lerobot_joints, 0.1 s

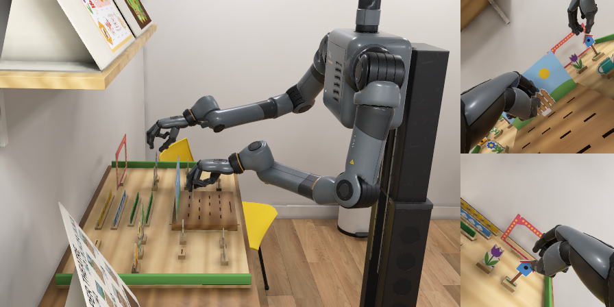R joints 11 46 -28 95 10 -29 41, 656 -291 135, 40 5 -91, 91 12 40, 18, tips 17 36 123, 26 71 125, 6 71 124, -12 33 67. L joints 4 13 -55 94 -51 -53 76, 514 -27 88, 47 -3 -88, -88 6 -47, 0, tips 21 -56 115, 25 -67 124, 6 -64 127, -12 -33 68. Torso joints 811. Base. Camera 486 1488 704, -4 -95 -31, -100 4 3
{"right_j1.pos": 10.8, "right_j2.pos": 45.5, "right_j3.pos": -27.7, "right_j4.pos": 95.2, "right_j5.pos": 10.1, "right_j6.pos": -29.1, "right_j7.pos": 40.9, "right_grip.pos": 19, "right_thumb_x.pos": 16.7, "right_thumb_y.pos": 36.0, "right_thumb_z.pos": 123.4, "right_index_x.pos": 25.7, "right_index_y.pos": 70.8, "right_index_z.pos": 124.7, "right_middle_x.pos": 5.6, "right_middle_y.pos": 71.2, "right_middle_z.pos": 124.2, "right_ring_x.pos": -12.5, "right_ring_y.pos": 33.3, "right_ring_z.pos": 67.5, "left_j1.pos": 4.2, "left_j2.pos": 13.2, "left_j3.pos": -54.6, "left_j4.pos": 94.3, "left_j5.pos": -51.0, "left_j6.pos": -53.3, "left_j7.pos": 75.7, "left_grip.pos": 0, "left_thumb_x.pos": 20.6, "left_thumb_y.pos": -55.7, "left_thumb_z.pos": 114.9, "left_index_x.pos": 25.4, "left_index_y.pos": -67.2, "left_index_z.pos": 124.4, "left_middle_x.pos": 5.6, "left_middle_y.pos": -63.8, "left_middle_z.pos": 127.4, "left_ring_x.pos": -12.4, "left_ring_y.pos": -33.2, "left_ring_z.pos": 67.7, "t1.pos": 811.5, "forward.pos": 0.0, "left.pos": 0.0, "turn_left.pos": 0.0}

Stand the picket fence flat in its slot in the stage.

{"right_j1.pos": 10.6, "right_j2.pos": 44.5, "right_j3.pos": -27.6, "right_j4.pos": 94.1, "right_j5.pos": 9.3, "right_j6.pos": -27.9, "right_j7.pos": 40.8, "right_grip.pos": 19, "right_thumb_x.pos": 16.8, "right_thumb_y.pos": 36.1, "right_thumb_z.pos": 123.4, "right_index_x.pos": 25.9, "right_index_y.pos": 70.5, "right_index_z.pos": 124.3, "right_middle_x.pos": 5.6, "right_middle_y.pos": 70.9, "right_middle_z.pos": 124.1, "right_ring_x.pos": -12.2, "right_ring_y.pos": 33.1, "right_ring_z.pos": 67.9, "left_j1.pos": 4.6, "left_j2.pos": 12.4, "left_j3.pos": -54.5, "left_j4.pos": 93.0, "left_j5.pos": -51.1, "left_j6.pos": -53.6, "left_j7.pos": 75.9, "left_grip.pos": 0, "left_thumb_x.pos": 24.1, "left_thumb_y.pos": -74.8, "left_thumb_z.pos": 100.6, "left_index_x.pos": 24.3, "left_index_y.pos": -54.3, "left_index_z.pos": 120.6, "left_middle_x.pos": 5.6, "left_middle_y.pos": -55.1, "left_middle_z.pos": 124.4, "left_ring_x.pos": -12.2, "left_ring_y.pos": -33.0, "left_ring_z.pos": 68.1, "t1.pos": 811.5, "forward.pos": 0.0, "left.pos": 0.0, "turn_left.pos": 0.0}
